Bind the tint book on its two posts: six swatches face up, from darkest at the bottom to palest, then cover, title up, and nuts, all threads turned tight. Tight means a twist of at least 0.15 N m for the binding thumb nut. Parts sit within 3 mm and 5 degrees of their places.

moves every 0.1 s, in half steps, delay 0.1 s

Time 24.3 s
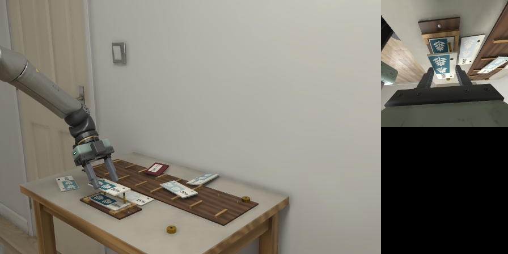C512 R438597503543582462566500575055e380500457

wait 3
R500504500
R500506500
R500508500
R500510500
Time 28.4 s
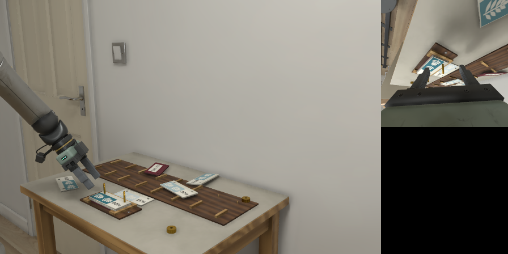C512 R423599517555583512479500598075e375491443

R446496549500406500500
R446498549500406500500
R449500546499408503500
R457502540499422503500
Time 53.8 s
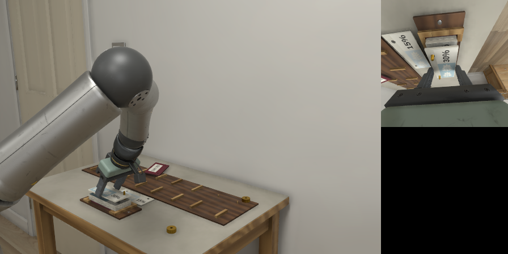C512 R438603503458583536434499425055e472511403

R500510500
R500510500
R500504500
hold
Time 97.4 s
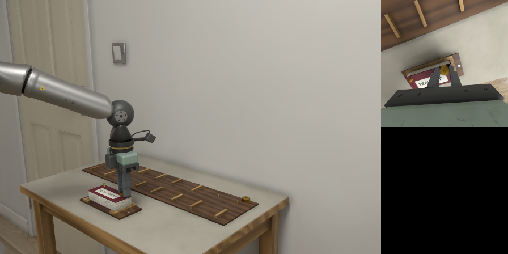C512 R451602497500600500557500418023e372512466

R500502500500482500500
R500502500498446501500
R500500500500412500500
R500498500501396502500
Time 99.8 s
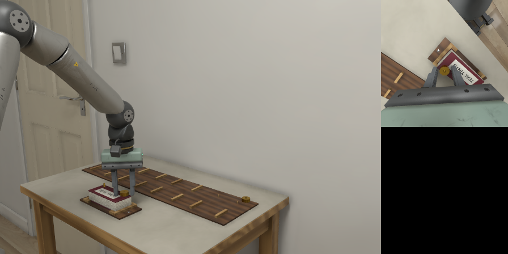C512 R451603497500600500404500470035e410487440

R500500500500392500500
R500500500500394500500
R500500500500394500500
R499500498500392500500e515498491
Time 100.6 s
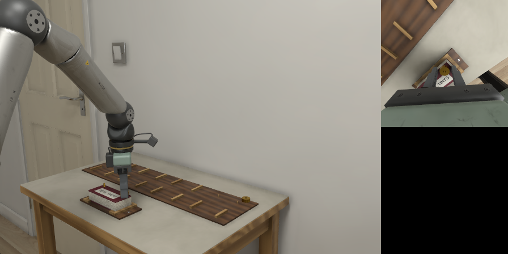C512 R452603497500600500536500407035e419486435

R500500500501480502500
hold
R500500500500500500500
R500500500500502500465
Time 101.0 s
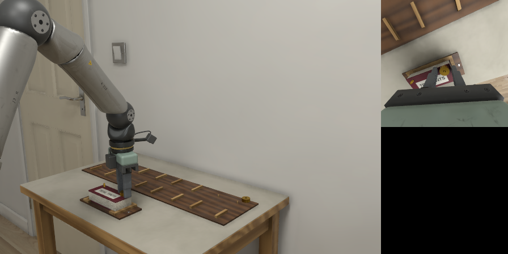C512 R451603497500600500553500415035e420486435

R500500500500506500500
R500500500500518500500
R500500500500552500500
R500500500500584500500
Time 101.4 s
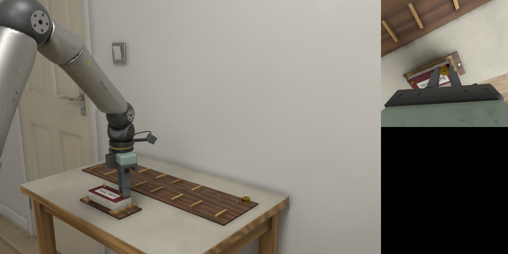C512 R451603497500600500542500409023e419486435

R500500500500600500500e475500514
R500500500500602500500
R500500500500602500500
R500500500500602500500
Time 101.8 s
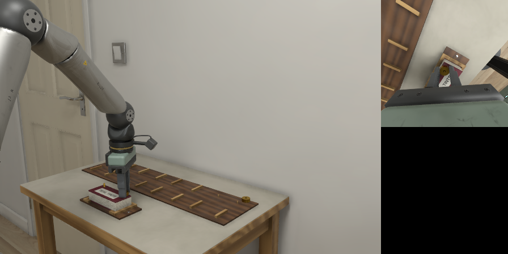C512 R451603497500600500469500405023e414486438

R500500500500602500500
R500500500500604500500
R500500500500604500500e474506516
R501500502500596500500
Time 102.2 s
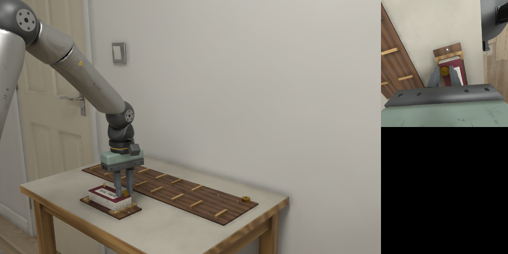C512 R451603497500600500410500455023e409487440

R501500502500572500500
R501500502500548500500
R501500502500536500500
R501500502500534500500
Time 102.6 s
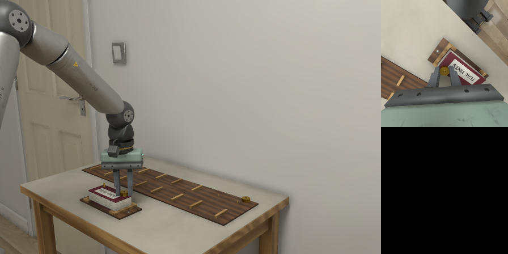C512 R451603497500600500400500504023e407488442

R500500500500534500500
R500500500502538499500
R500500500502562499500
R501500502500588500500e474508516
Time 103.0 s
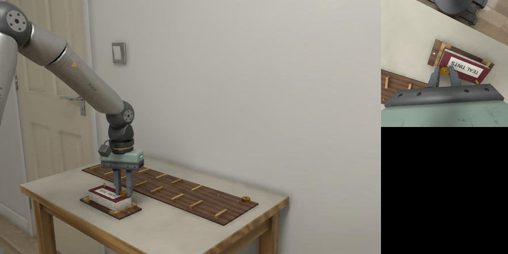C512 R451603497500600500406500534023e404488443

R501502502500600500500
R501502502500602500500
R501502502500602500500
R501502502500602500500
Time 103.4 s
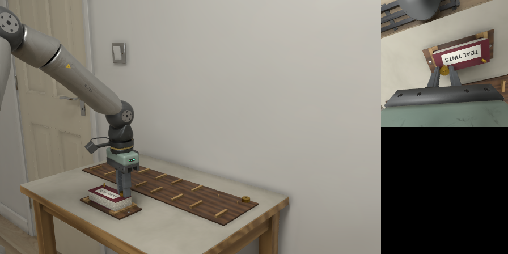C512 R451603497500600499455500589023e398490447

R500502500502602499500e467514520
R500502500502604499500
R500502500500604500500
R500502500500602500500
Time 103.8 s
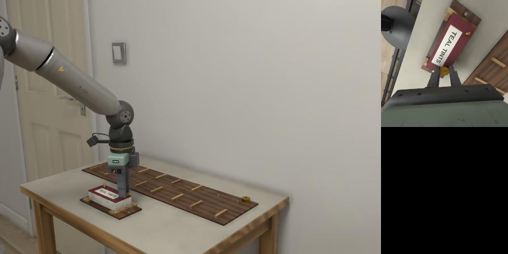C512 R451603497500600500532500595023e391494452

R500502500500602500500e463524526
R500502500500604500500
R500502500500602500500
R502502499500600500500
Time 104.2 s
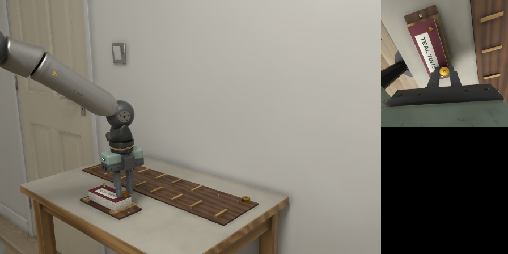C512 R451603497500600500590500544023e384499457

R502502499498590501500
R500502500498574501500e473530522
R500502500500550500500
R500502500499530498500
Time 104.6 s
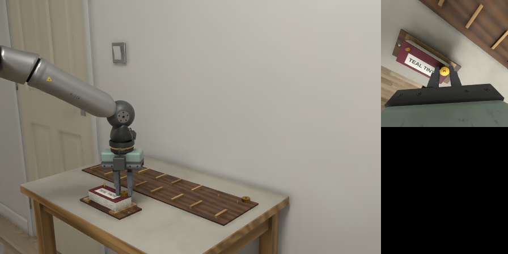C512 R451603497500600500599500484023e379504461

R500502500500522500500
R501502502500520500500
R501502502500520500500
R500502500500518500500
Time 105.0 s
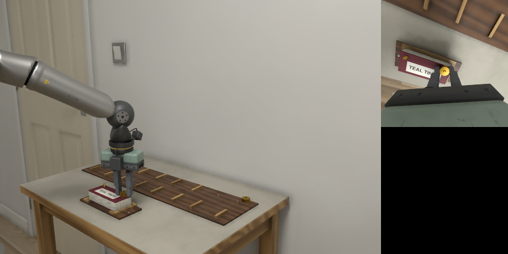C512 R451603497500600500595500469023e378506462

R500502500500518500500
R500502500500518500500
R501502502500516500500
R501502502500516500500
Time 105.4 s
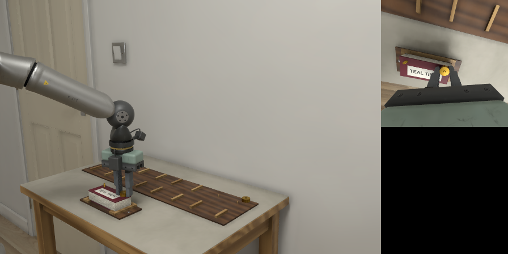C512 R451603497500600500591500458023e377507463

R500502500500516500500
R500502500500514500500
R500502500500510500500
hold
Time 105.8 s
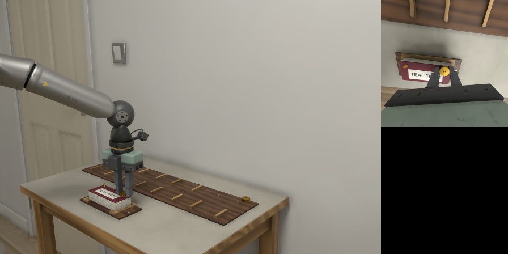C512 R451603497500600500586500449023e376508463

hold
R500502500500502500523
hold
hold
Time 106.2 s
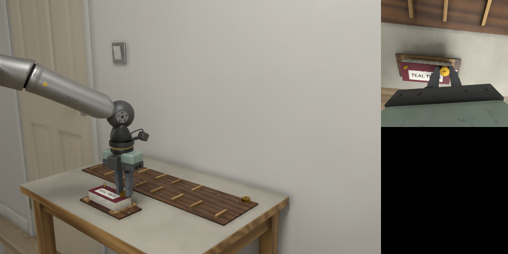C512 R451603497500600500586500448043e376508463

R500500500500500500500
R500498500
R500490500500498500500
R502478499500494500500
R513470500501478497500
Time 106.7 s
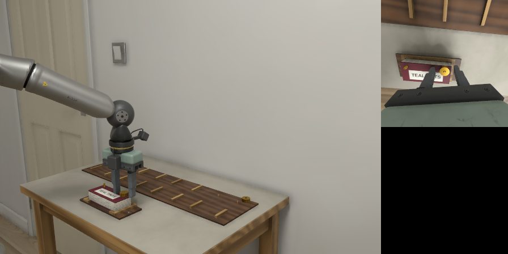C512 R452601497500600500586500449046e376507462

R525468502499458494500
R539478504497434493500e527484492
R549488506496416491500e538484496
R555494505495408489500e544484495
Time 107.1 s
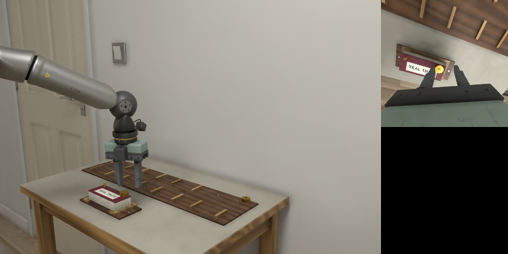C512 R458596498505600499599495486046e382503460

R554496503492406488500
R554498503489406490500
R555496505489406490500
R555498505486408489500
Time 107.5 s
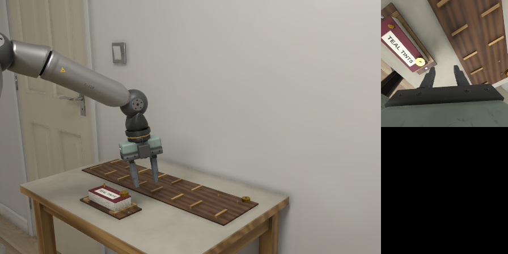C512 R470595498513599499583490555046e392499458

R554498503484408490500
R555500505482408491500
R554500503482410489500
R554500506479408488500e537500498
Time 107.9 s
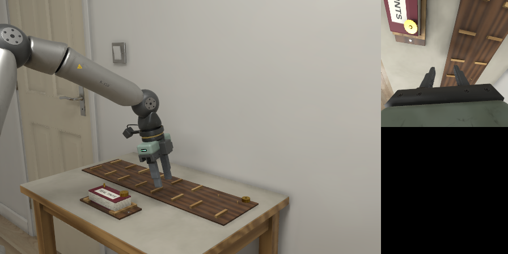C512 R483595499522598499526495596046e402498457

R554500503475410489500e536504501
R554502503473410490500
R554502503472410491500
R555502505471412489500
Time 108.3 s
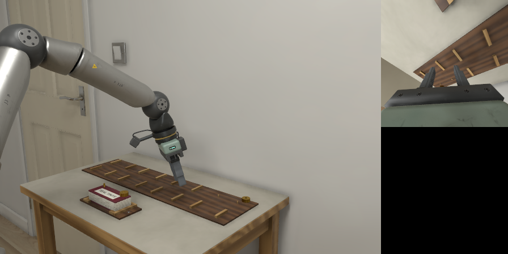C512 R495595500530595498458515590046e411498456

R555504505469412490500
R553504504466412489500
R555504505464414490500
R554504506463414491500
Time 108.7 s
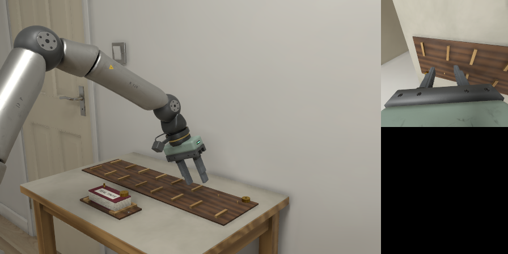C512 R507596501538592498415536538046e421500455

R555506505462414489500
R554506503460416490500
R554508503458416491500e537518503
R554508503456418490500
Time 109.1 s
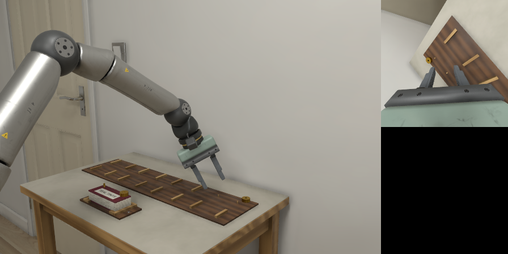C512 R519597502546589498416543468046e429503455

R553508504453418489500
R555508505452420491500
R554510503452422491500
R548514504455430492500
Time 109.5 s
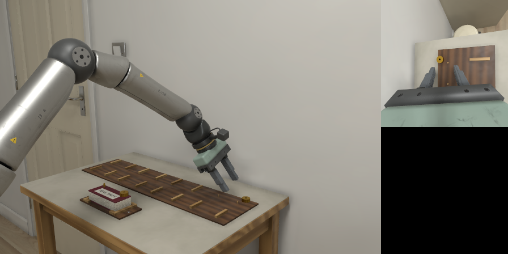C512 R532599503553585497457524413046e438508454

R539514504461442492500
R528516503473460495500
R514514502488480497500
R506508499495492498500
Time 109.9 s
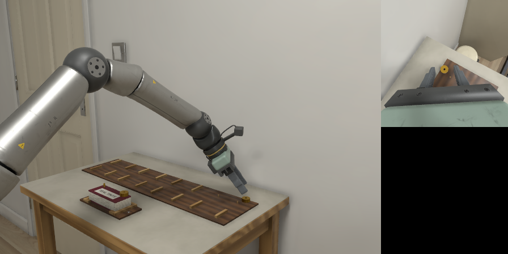C512 R539602503558582497494501400046e443512455

hold
hold
hold
R503508501
R506516504
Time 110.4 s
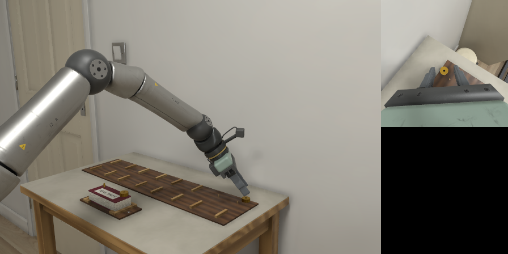C512 R540603503558581497496500400046e444512455

R510526502502500499500
R510530502
R505524502
R503514501
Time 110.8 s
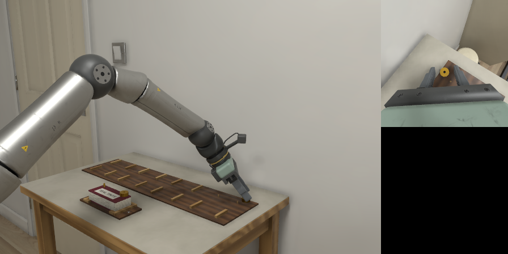C512 R541609504559581498496501400046e445516457

hold
hold
R500500500500500500460
R500500500500500500460
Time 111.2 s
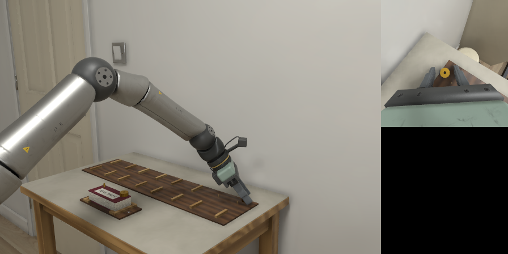C512 R542610504559581498496501400046e446516457

R500500500500500500466
hold
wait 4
R496490500
R489478501
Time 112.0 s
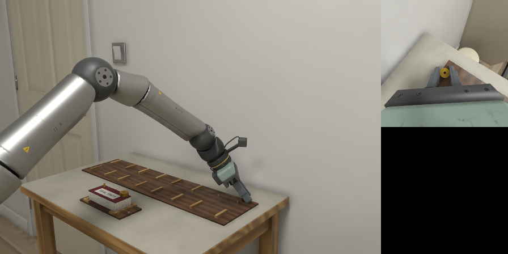C512 R542610504559581498496500400023e445516457

R468468502500498500500
R443466505500494500500
R415468507500494500500
R396476509500494500500
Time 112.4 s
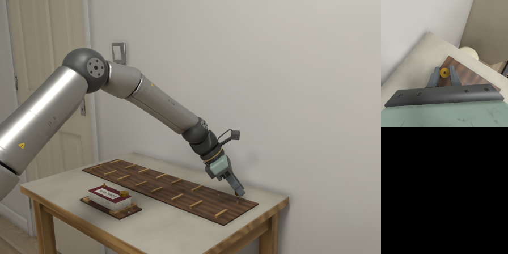C512 R532603505559581500499501400023e436507455

R388480510498492501500
R389482508498492501500e422458490
R389484508500492500500
R388486510500492500500
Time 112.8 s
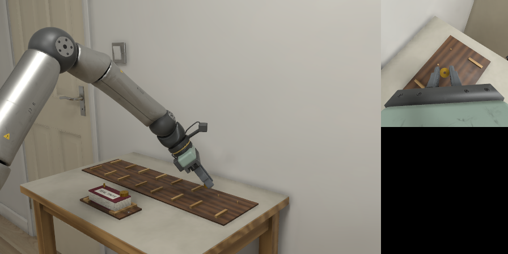C512 R508598507559581503505501400023e419497452

R388488510498492501500
R387490508498492501500
R385492509500492500500
R387492508500492500500
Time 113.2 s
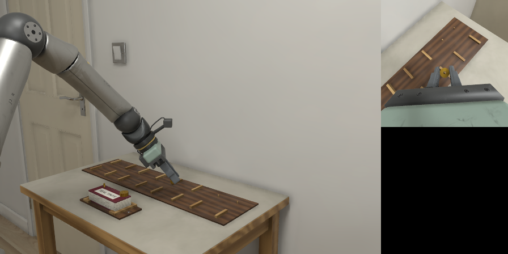C512 R482596509559581507511500401023e405491447

R390494509500492500500
R388496510500490500500
R387498508498492501500
R389502508498492501500
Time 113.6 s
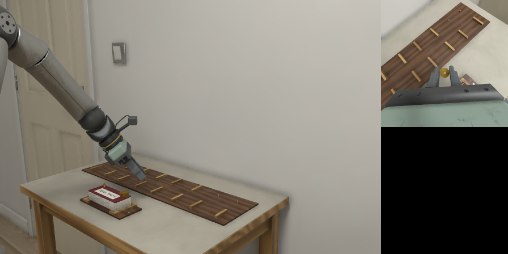C512 R457595512558580511518501402023e395487442

R400506509501492502500e462496489
R417510508501494502500
R449510504
R477510502500498500500
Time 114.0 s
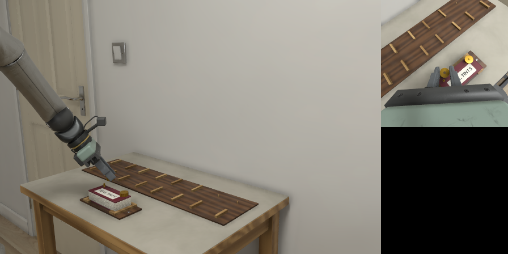C512 R437596513557581514523501403023e388487441

R494506501
hold
R500500500
hold
hold
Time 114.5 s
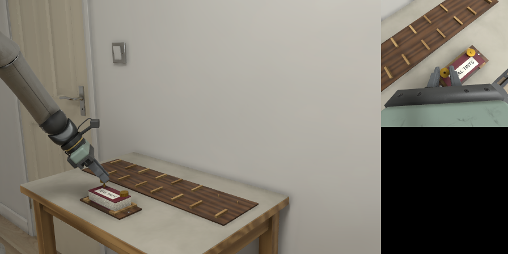C512 R435597513557581515524501403023e388487441

hold
R500504500498500501500
R499506498
R502508499
R502510499
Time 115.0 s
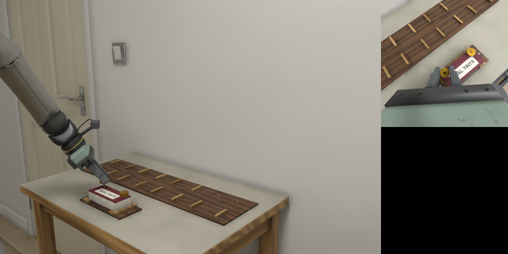C512 R435598513557581514524500403023e388488442

R500512500
R498512501
R500508500
R500504500
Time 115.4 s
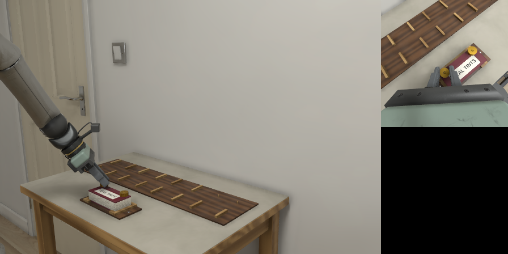C512 R435601513557581514524500403023e387488443

hold
hold
R500502500500500500515
hold
hold
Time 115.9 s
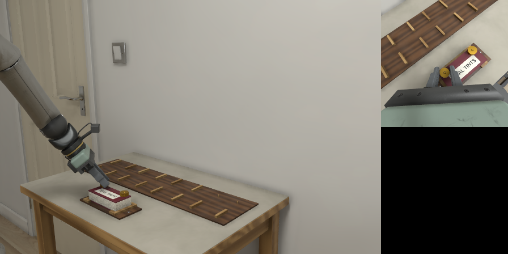C512 R435601513557581514523500403038e387489443

hold
R500500500496496502500
R500500500491490504500
R500500500483478510500
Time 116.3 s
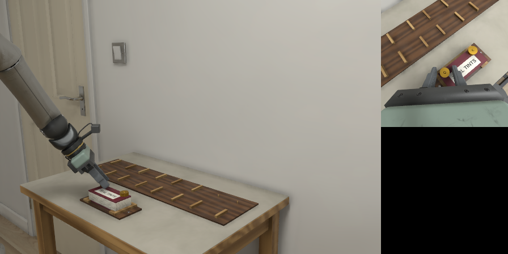C512 R435601513555582513527498404038e388488443

R497500499471462518500
R497500499465448525500
R496502500467442529500
R496502500469438528500
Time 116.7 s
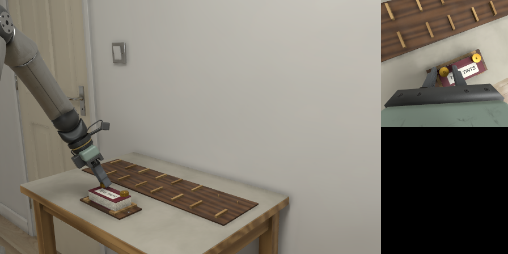C512 R435601513536593509560484422038e401487441

R496502500472436531500
R497502499475436532500
R497502499481436531500
R496502500487444528500
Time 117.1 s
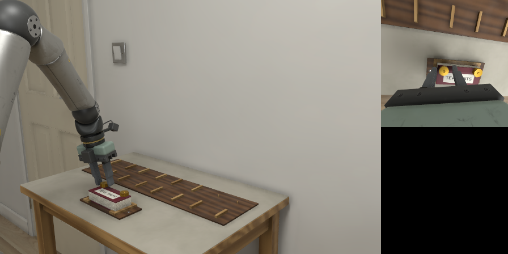C512 R434601513511599503592491462038e415488440

R497502499491462519500e564514495
R497502499497478512500e564514490
R502500499
hold
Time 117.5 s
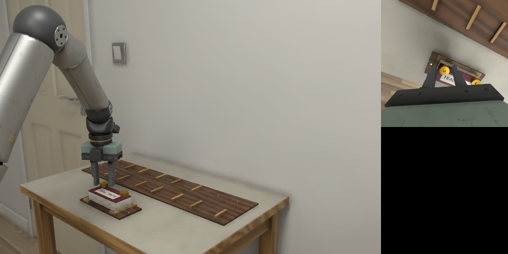C512 R434602513500600500598500481038e426491439

R498500501500498500500
hold
hold
R500500500500506500462
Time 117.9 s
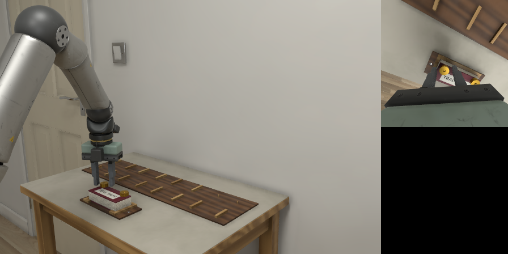C512 R433602513500600500598500482038e426491439

R500500500500520500500e508502498
R500500500500554500500
R500500500500590500500
R500500500500606500500
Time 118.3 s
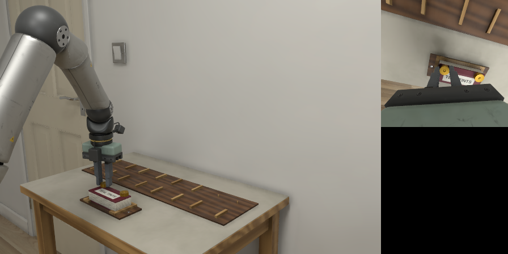C512 R433602513500600500583500445023e425490439

R500500500500608500500
R500500500500610500500
R500500500500610500500
R500500500500608500500
